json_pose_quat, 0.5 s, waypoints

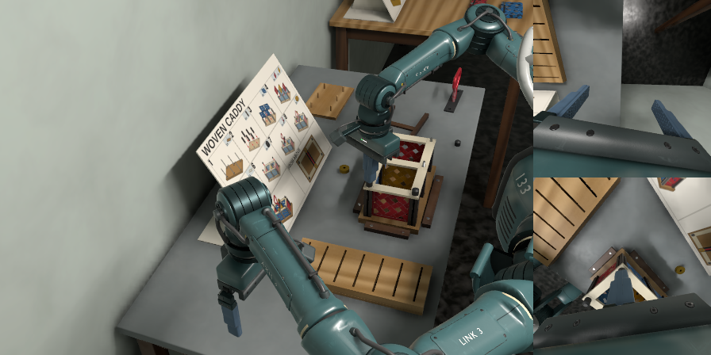R 436 -60 130, 1 1 -100, 95 -32 1, 0. L 416 398 215, 0 0 -100, 0 100 0, 110. Base. Camera 31 855 954, 46 -62 -63, -83 -55 -8
{"right": {"position": [0.436, -0.060, 0.130], "rotation": [0.000, -0.812, -0.583, -0.007], "gripper": 0.000}, "left": {"position": [0.416, 0.398, 0.215], "rotation": [0.001, 0.000, 1.000, 0.000], "gripper": 0.110}, "base": [0.000, 0.000, 0.000]}

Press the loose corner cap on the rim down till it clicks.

{"right": {"position": [0.436, -0.060, 0.160], "rotation": [0.001, -0.812, -0.584, 0.005]}, "left": {"position": [0.418, 0.398, 0.215], "rotation": [0.000, 0.000, 1.000, 0.000]}, "base": [0.000, 0.001, 0.000]}
